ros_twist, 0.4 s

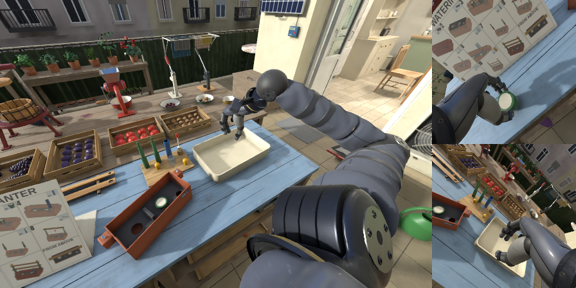R 389 -429 338, 0 0 -100, 99 -10 0, 30, tips 15 24 125, 23 69 125, 6 69 125, -10 40 66, -22 39 59. L 524 416 50, 0 0 -100, -91 42 0, 42, tips 15 -16 124, 24 -74 125, 6 -74 125, -10 -40 63, -21 -39 57. Base. Head -46 40. Camera 109 -61 681, 53 -55 -65, -72 -69 0

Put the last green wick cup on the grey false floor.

right_twist: {linear: {x: 0.000, y: 0.000, z: 0.000}, angular: {x: 0.00, y: 0.00, z: 0.00}}
right_gripper: {position: 0.031}
right_thumb: {thumb_x: 0.000, thumb_y: 0.000, thumb_z: 0.000}
right_index: {index_x: 0.000, index_y: 0.000, index_z: 0.000}
right_middle: {middle_x: 0.000, middle_y: 0.000, middle_z: 0.000}
right_ring: {ring_x: 0.000, ring_y: 0.000, ring_z: 0.000}
right_little: {little_x: 0.000, little_y: 0.000, little_z: 0.000}
left_twist: {linear: {x: -0.003, y: -0.041, z: 0.148}, angular: {x: 0.00, y: 0.00, z: 0.00}}
left_gripper: {position: 0.028}
left_thumb: {thumb_x: 0.002, thumb_y: -0.002, thumb_z: -0.001}
left_index: {index_x: 0.000, index_y: 0.004, index_z: -0.001}
left_middle: {middle_x: 0.002, middle_y: 0.006, middle_z: -0.002}
left_ring: {ring_x: 0.000, ring_y: 0.000, ring_z: -0.007}
left_little: {little_x: 0.001, little_y: 0.001, little_z: -0.003}
cmd_vel: {linear: {x: 0.000, y: 0.000}, angular: {z: 0.000}}
head: {pan: 0.00, tilt: 0.00}
